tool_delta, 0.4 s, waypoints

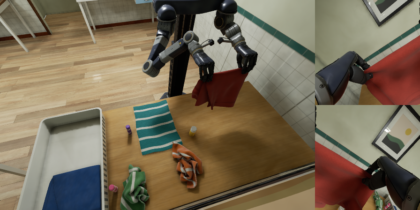R 259 502 537, 21 82 -53, 23 -57 -79, 3, tips 16 32 125, 22 50 126, 8 49 126, -13 47 121, -27 49 109. L 457 501 593, 10 82 -56, -23 57 79, 2, tips 16 -33 125, 22 -50 126, 7 -50 127, -13 -48 122, -28 -49 109. Base. Camera 1733, -1 80 59, 100 1 0

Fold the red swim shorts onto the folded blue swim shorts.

R502500499500500500497t502534486i496481492m497489494r500500500l500501500 L498500499500500500498t503465485i497519491m498511494r500501499l501500500 B501491500
